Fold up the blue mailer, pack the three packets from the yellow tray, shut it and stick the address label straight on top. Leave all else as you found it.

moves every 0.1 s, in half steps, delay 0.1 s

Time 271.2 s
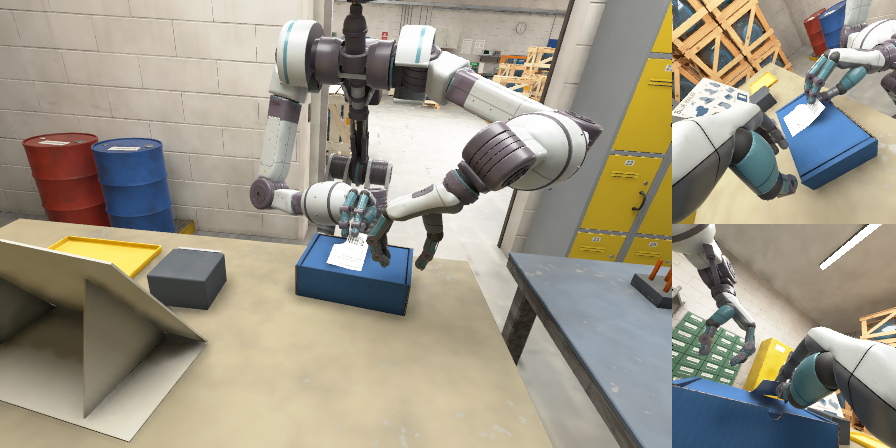C526 R515597437474540412469410469000t521550652i530564654m505564654e445625559 L539591400500600500597500477048t522476653i530408655m506408654e642541468

L483504511t500498500i500502500m500501500
L465508522t500496500
L452508528t501486498i500509499m500504500
L453508527t500498500i500502500m500502500e487502491
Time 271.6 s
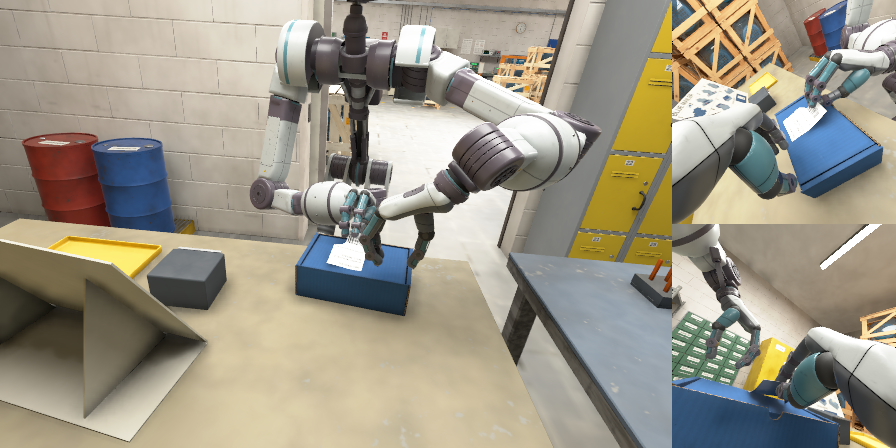C526 R515598437474540412469410469000t521550652i530564654m505564654e445625559 L534592403500600500597500477040t522471653i530411654m506409654e640542467

L455508528t500498500i500504500m500504500
L457508529t499500501i500503501m500504501
L455508528500498500500i500504500m500504500
L455508528t500497500i500504500m500505500
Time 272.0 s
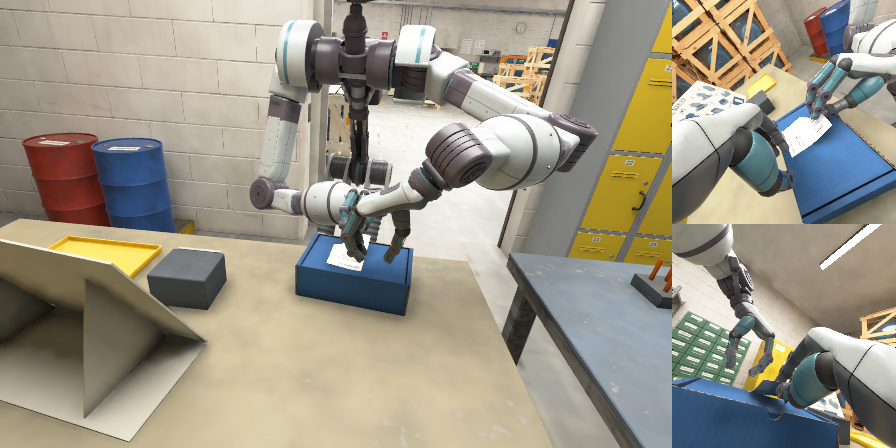C526 R515598437474540412469410469000t521550652i530564654m505564654e445625559 L524594409500600500597500477032t521468653i530416655m506414655e637544465

L455508528t500497499i500503499m500502499
L455508528t501491498i500507498m500503499
L455508528t499500500i500501500m500501500
L458508527t499499501i500502501m500504501
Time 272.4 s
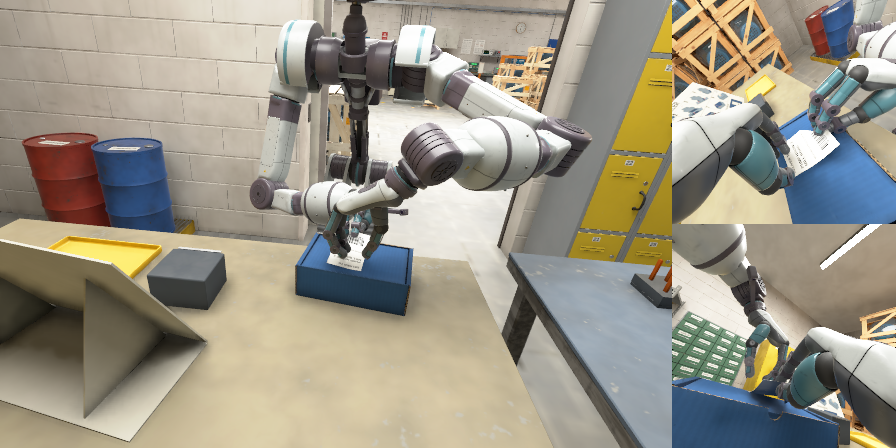C526 R515597437474540412469410469000t521550652i530564654m505564654e445625559 L515595414500600500597500478022t522462652i530422653m506418654e633546463

L472516517t499500501e489506494
L490526506t500497500i500502500m500501500
L500530500t502485496i500510497m500505498
L501528498t500499500i500501500m500502500
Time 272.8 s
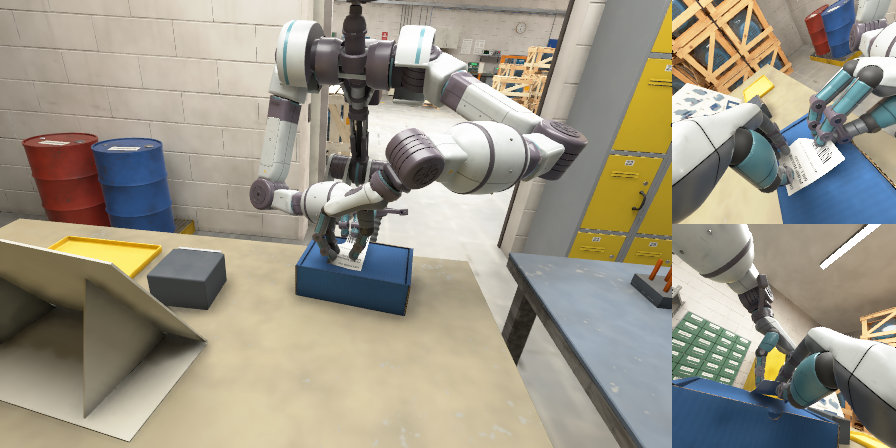C526 R515597437474540412469410469000t521550652i530564654m505564654e445625559 L511600417500600500597500478016t522459652i530424654m506421654e632548463

L500518500t500503501i500498501
hold
L500506500t499505501i500496501m500498501
Rt501506498i500493498 Lt500505501i500496501
Rt501507498i500492498 Lt499505501i500496501m499498501
